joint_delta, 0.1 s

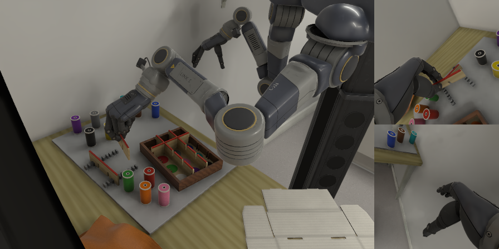R joints 95 8 -54 137 31 -108 -21, 324 -316 112, 0 0 -100, 100 0 0, 96, tips 15 -12 123, 21 106 124, 4 106 125, -13 107 122, -28 104 102. L joints 40 75 -87 95 30 -91 85, 574 223 126, 11 8 -99, -83 -54 -13, 0, tips 15 -39 123, 24 -52 125, 7 -53 124, -10 -41 58, -21 -41 53. Torso joints 572. Base. Camera 384 872 627, 1 -82 -57, -100 -5 5

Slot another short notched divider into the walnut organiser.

R500501500500500500501500 L557499483567508555446500t502482492i497510496m499508496r499499499l500499498 B500500500
